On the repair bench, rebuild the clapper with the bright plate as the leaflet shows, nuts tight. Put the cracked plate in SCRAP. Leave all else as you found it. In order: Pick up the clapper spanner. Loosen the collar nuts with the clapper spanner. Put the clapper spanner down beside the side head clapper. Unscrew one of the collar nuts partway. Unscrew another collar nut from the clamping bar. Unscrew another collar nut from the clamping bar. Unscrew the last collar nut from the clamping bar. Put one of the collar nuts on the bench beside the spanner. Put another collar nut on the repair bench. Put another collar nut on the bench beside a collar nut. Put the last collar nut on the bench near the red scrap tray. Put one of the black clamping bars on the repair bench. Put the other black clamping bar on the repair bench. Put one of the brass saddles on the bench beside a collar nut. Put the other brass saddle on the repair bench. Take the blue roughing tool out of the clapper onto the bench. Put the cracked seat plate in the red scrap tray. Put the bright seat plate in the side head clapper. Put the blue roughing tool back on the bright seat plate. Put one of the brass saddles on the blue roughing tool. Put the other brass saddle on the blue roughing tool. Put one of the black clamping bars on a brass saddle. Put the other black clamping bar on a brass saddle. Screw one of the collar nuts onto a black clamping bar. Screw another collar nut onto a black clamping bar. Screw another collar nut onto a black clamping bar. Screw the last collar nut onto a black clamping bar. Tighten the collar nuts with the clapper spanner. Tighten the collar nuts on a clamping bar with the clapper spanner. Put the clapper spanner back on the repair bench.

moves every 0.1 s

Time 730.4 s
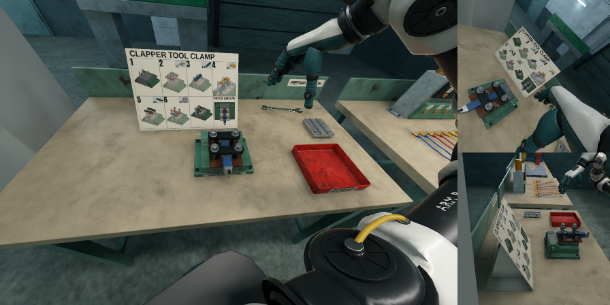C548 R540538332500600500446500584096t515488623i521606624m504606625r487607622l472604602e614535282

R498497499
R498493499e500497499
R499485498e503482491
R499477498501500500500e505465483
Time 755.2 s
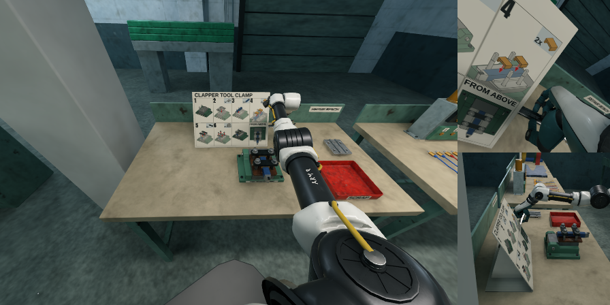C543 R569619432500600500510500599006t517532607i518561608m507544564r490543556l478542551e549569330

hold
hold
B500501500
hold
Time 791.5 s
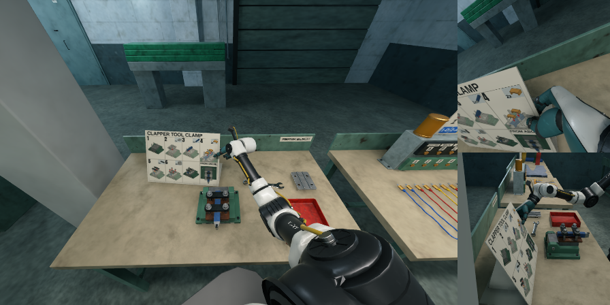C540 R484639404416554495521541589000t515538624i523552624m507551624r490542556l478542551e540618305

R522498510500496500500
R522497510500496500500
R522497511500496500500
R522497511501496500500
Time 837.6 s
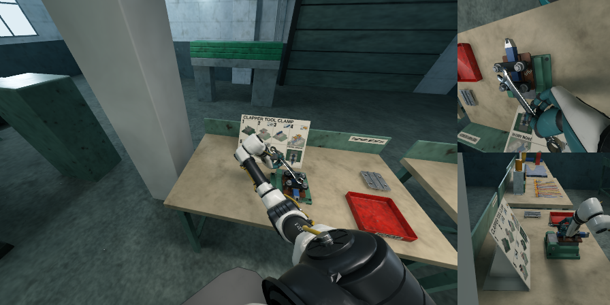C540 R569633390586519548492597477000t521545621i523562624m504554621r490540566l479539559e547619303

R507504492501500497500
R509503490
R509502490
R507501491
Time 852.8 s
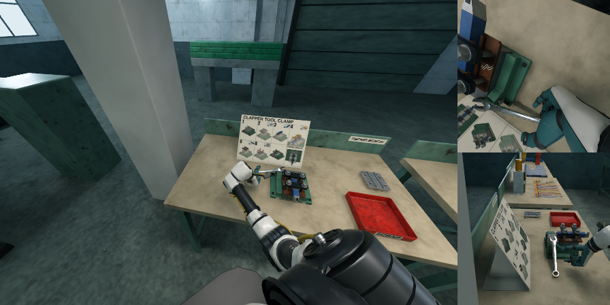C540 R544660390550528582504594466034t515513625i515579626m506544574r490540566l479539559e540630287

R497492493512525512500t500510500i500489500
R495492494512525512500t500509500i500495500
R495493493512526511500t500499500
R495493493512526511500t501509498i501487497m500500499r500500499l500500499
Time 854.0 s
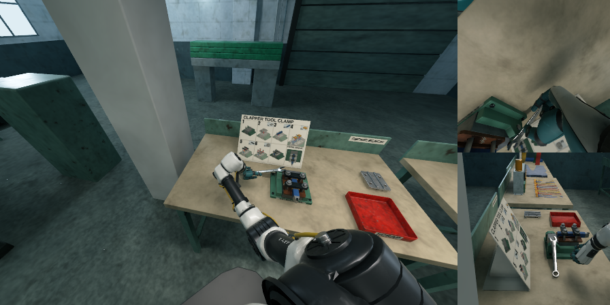C540 R539655380591535521459584536017t515524624i515570625m506544574r490540567l478539560e530627293

R489494494513524509500
R489494495513525509500
R488493495514525509500
R487493496514525510500
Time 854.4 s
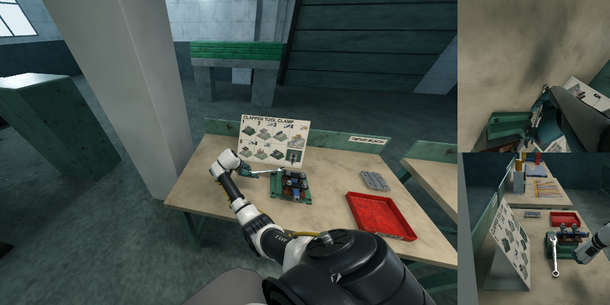C540 R534653378588547495467568565017t515524624i515570625m506544574r490540567l478539560e527625294

R487493496514525509500
R487493496514525509500
R487493497514525508500
R487493498514524508500
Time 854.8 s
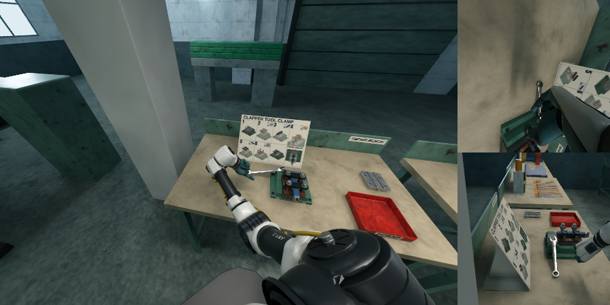C540 R529652376578559478483553583017t515524624i515570625m506544574r490540567l478539560e523624296

R486492499515525508500
R486491499515525508500
R486491499515525508500
R486491500515525508500
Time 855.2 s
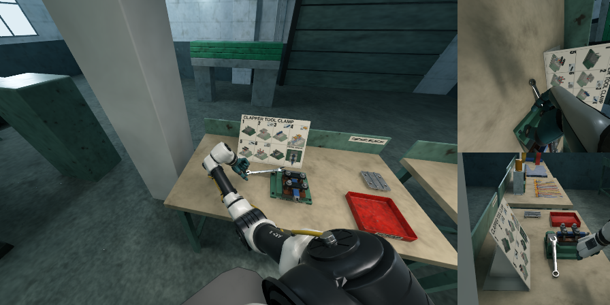C540 R522650376559574467512533594017t515524624i515570625m506544574r490540567l478539560e520622297

R487491501515525508500
R488491501515525507500
R488490501515525507500
R487489502515525507500
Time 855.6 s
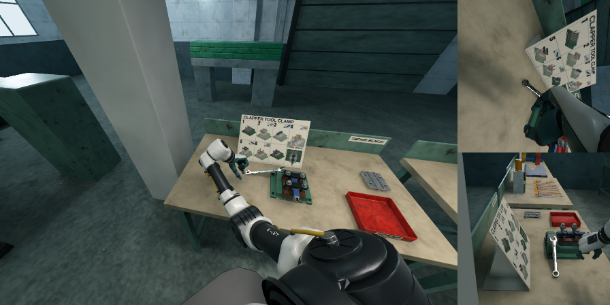C540 R517647377539586466541516590017t515524624i515570625m506544574r490540567l478539560e517620299

R488488503515525507500
R489488503515524506500
R489488503516524506500
R490489503516524506500
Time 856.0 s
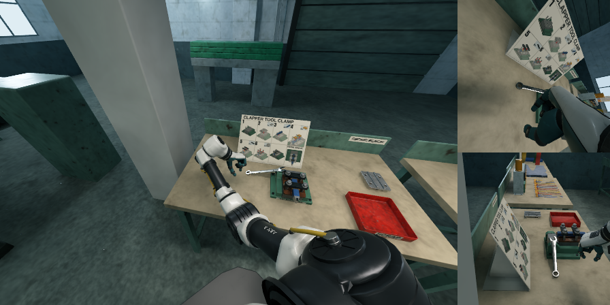C540 R512644379521595475568504574017t515524624i515570625m506544574r490540567l478539560e514618300

R491487503516525506500
R491486503516525506500
R491486503516525506500
R491485503516525506500
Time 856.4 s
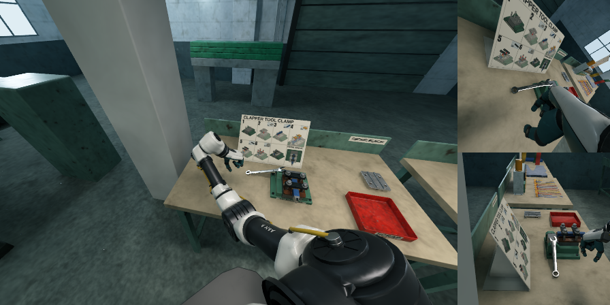C540 R508639381507599492588498547017t515524624i515570625m506544574r490540567l478539560e511616301

R493484503517523506500
R494484502519522506500
R495484501520521507500
R495484501519520507500
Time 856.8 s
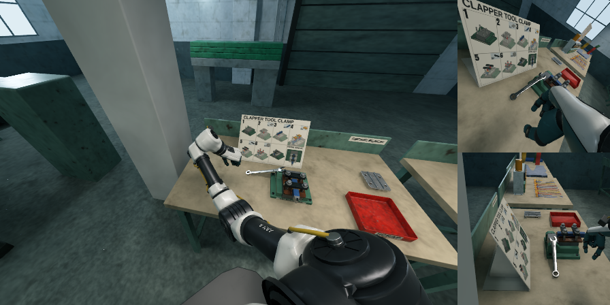C540 R505634383498599517598499518017t515524624i515570625m506544574r490540567l478539560e508615301

R496487501515516506500
R496490500511511504500
R498494499506506502500
R499497499
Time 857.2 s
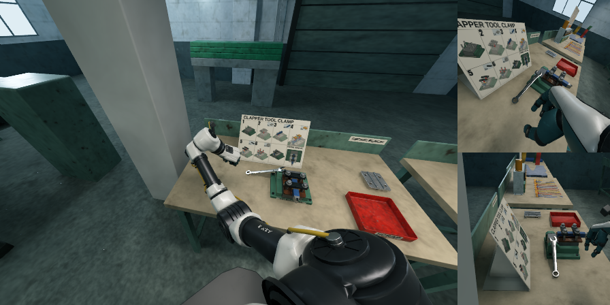C540 R504631384497595530600502504017t515524624i515570625m506544574r490540567l478539560e507615300

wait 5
R500498498
hold
hold
B500500497
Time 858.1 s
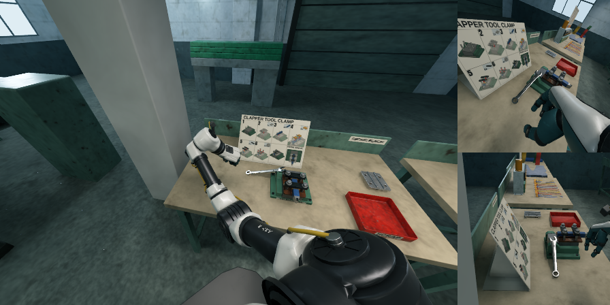C540 R504631384497595530600502504017t515524624i515570625m506544574r490540567l478539560e507615300

B501501486
B502503471
R500498498 B503505456
B503507444
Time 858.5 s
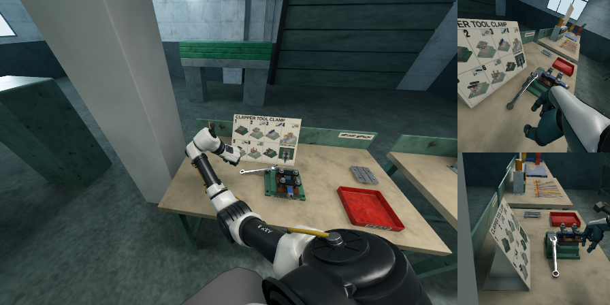C540 R504631384497595530600502504017t515524624i515570625m506544574r490540567l478539560e507615300

B504508434
B504508428
B505508424
B505508424
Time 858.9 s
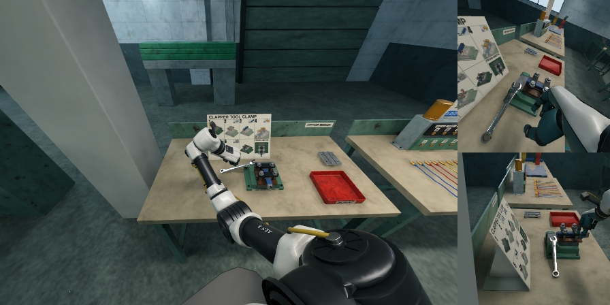C540 R504631384497595530600502504017t515524624i515570625m506544574r490540567l478539560e507615300

B505508428
B504507435
B503506445
B502505458
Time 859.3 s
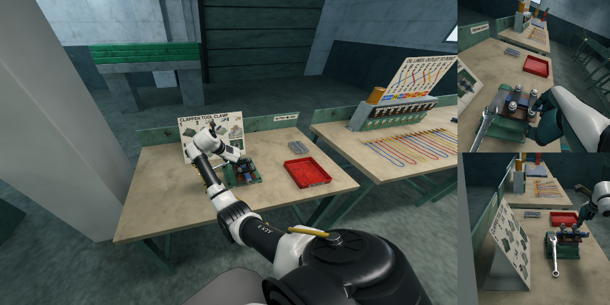C540 R504631384497595530600502504017t515524624i515570625m506544574r490540567l478539560e508615300

B502503473
hold
hold
hold
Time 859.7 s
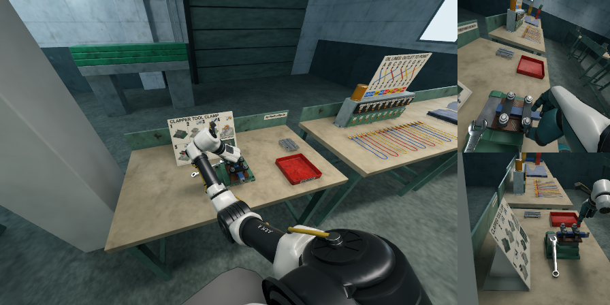C540 R504631384497595530600502504017t515524624i515570625m506544574r490540567l478539560e508615300

hold
hold
hold
hold
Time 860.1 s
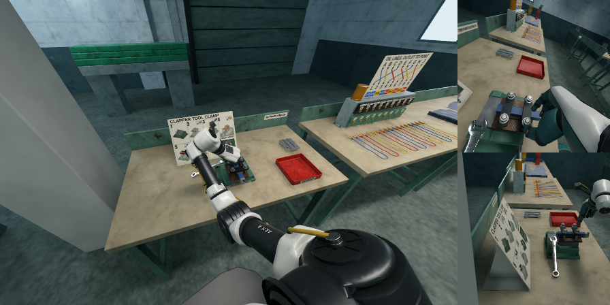C540 R504631384497595530600502504017t515524624i515570625m506544574r490540567l478539560e507615300

hold
R501503499499501500500
R502509499498502499500
R504517499497504499500
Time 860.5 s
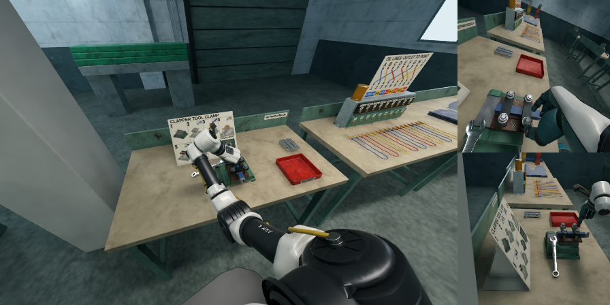C540 R505633384498596528600501502017t515524624i515570625m506544574r490540567l478539560e508615300

R504522499496505498500
R503523499496504499500
R501519499498503499500
R501514499
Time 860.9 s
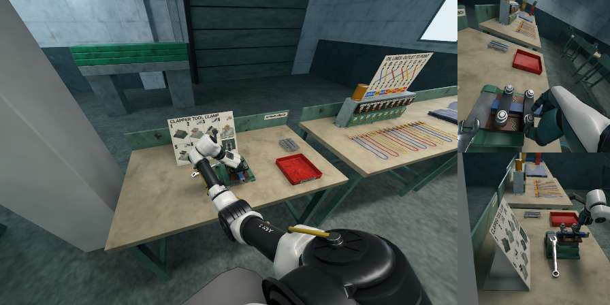C540 R506642384501597524600500497017t515524624i515570625m506544574r490540567l478539560e508615301

R500509498
hold
hold
hold
Rt500504500i500495500
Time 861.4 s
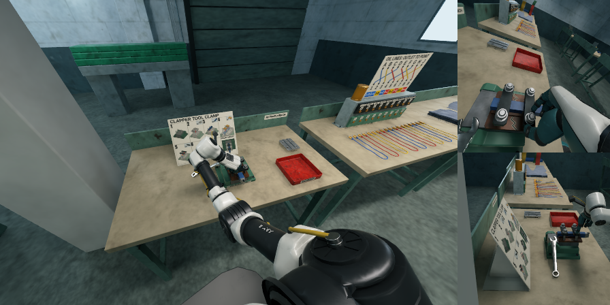C540 R506644384501597524600500497017t515524624i515570625m506544574r490540567l478539560e508615300

R500499499
Rt500504500i500495500
Rt500503500i500495500
Rt500503500i500495500
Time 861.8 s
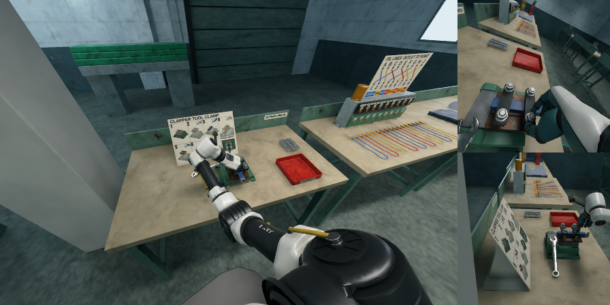C540 R506645384501597524600500497009t515529624i516564626m506543574r490540567l478539560e508615300

Rt500503500i500495500
Rt500503501i500500499
Rt500503500
Ri501494499r500500499l500500499
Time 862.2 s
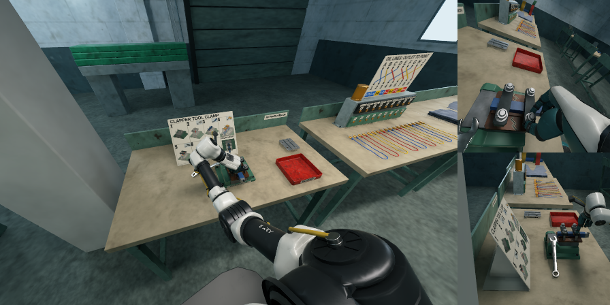C540 R506645384501597524600500497007t516531625i516563625m506544574r490540567l478539560e508615300

Rt500508497i501487497m500500497r500500497l501500498
Rt501513495i503482494l501500497
R499498499t501514495i503482494m500500497r500500497
R499498499500496500500m500500497r500500497l501500497
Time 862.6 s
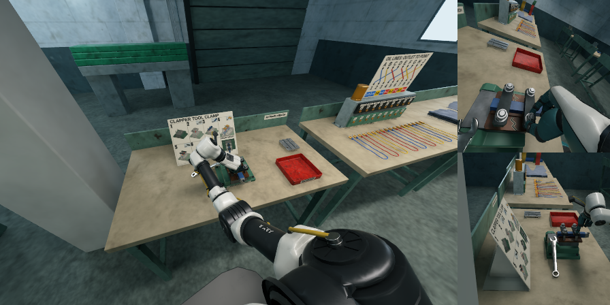C540 R506645384501597524600500497005t515532624i516561625m506544571r490540563l479539557e508615300

R499498499500477501500m500500497r500500497
R501498499500456501500m500500497r500500497l501501498
R502498499499442500500m500500497r500500497l500500498
R501498500498438498500
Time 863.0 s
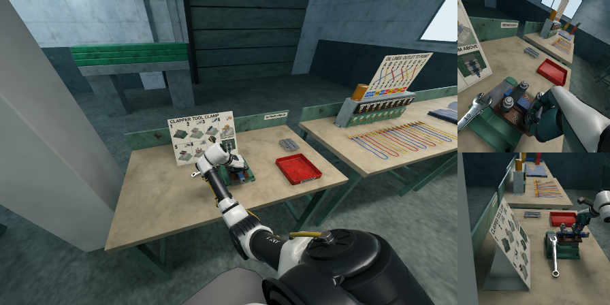C540 R506645385488597519585500552005t515532624i516561626m506544567r490540560l479539554e517624293

R500498501496439496500m500500497r500501497l500500498
R499498502495439494500
R498498501496440491500m500500497l500501499
R497498501498439489500
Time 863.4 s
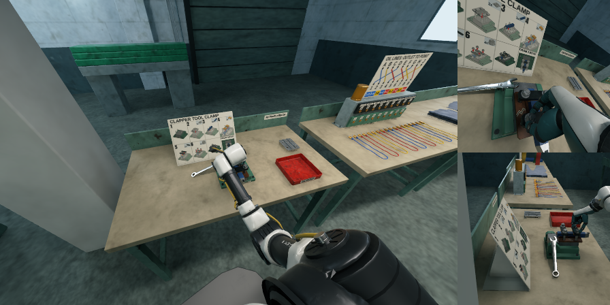C540 R506644385489599502520500598005t515532624i516560625m506544564r490541557l479540552e533628291

R497498500500440487500i502484495m500501498r500501499l500501499
R497498499502440486500
R497498497505440487500
R498499497507439489500t501516495r499501499l500501499
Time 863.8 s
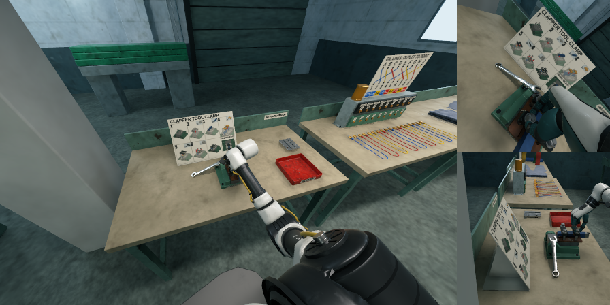C540 R506644385506600505442500581006t516531624i516560626m506545563r490542556l478541551e546625295

R499499496509439491500
R500499497509440494500
R501499497508442497500
R502499498506442499500
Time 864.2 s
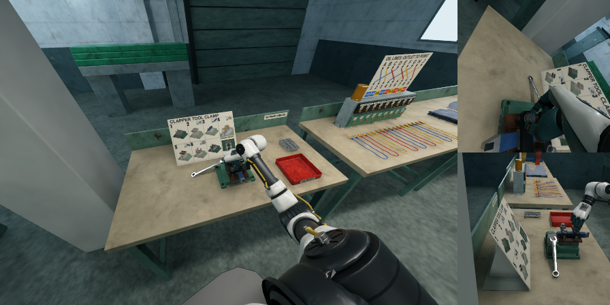C540 R505644385503598522401500514006t517531624i516560626m506545563r490542556l478542551e556618302

R503499499504442500500
R503499500502443500500
R503498501501443500500
R502499501502445501500
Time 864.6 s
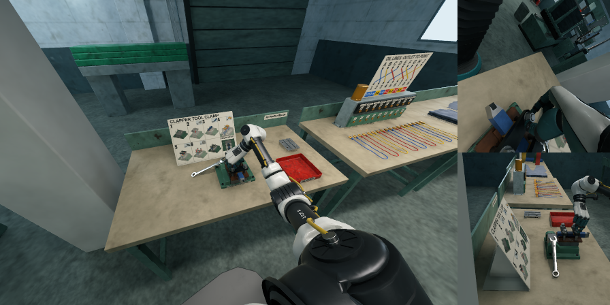C540 R506644385485597521419501441005t518532624i515561626m506545563r490542556l478542551e549609314

R501498500502460501500t498514496i503483494r500501500
R500498499501480500500
hold
hold
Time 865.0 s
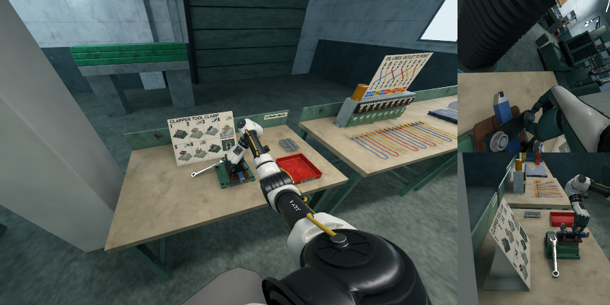C540 R506644385479596518438501422005t518532624i516561626m506545563r490543556l478542551e541602320

R499499499498504498500t497512496i503485495
R499499499497510498500t499506498i501493498
R499499499498525498500t501500500i499500500
R499499499499539498500t501498500i499503500
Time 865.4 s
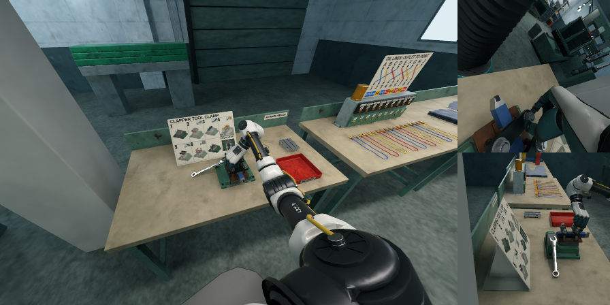C540 R506644385485597519422500437007t518531624i515562626m506545563r490543556l478542551e543604318

R499499498499549499500t500496500i499504500
R498499497499555500500t499493500i500507499m500500502r500499502l500499501
R497499497498558500500t498494500i500506499m500500504r500500504l501498505
R497498499496559500500t498498500i500503499m500497506r500499504l500499504
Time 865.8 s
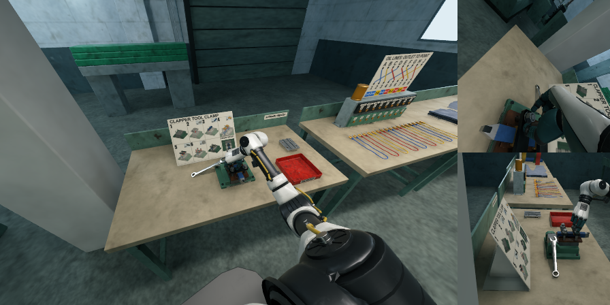C540 R505644385501598521400500505017t517524624i515569625m506545566r490542559l478540554e556615306

R497498500494560502500t498501500m500499507r500498506l500500504
R498498501493561504500i500498500m500501504r500498505l501499504
R499499502492562506500m500501504r500500503l501499504
R501499502491563509500r500500502
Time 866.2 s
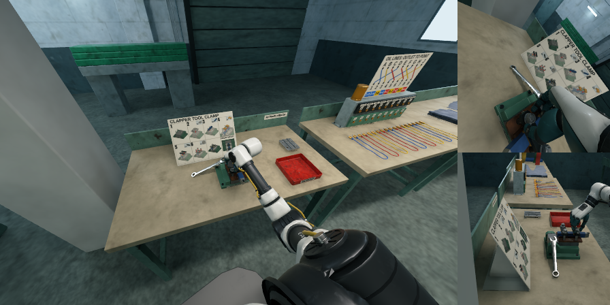C540 R506644385506600506435500576015t516526624i515568625m506544572r490541564l479539558e551623297

R502499501493562512500m500499503r500500502l500500502
R503499500496562513500m500500502
R502499498498562513500
R502499497501563512500
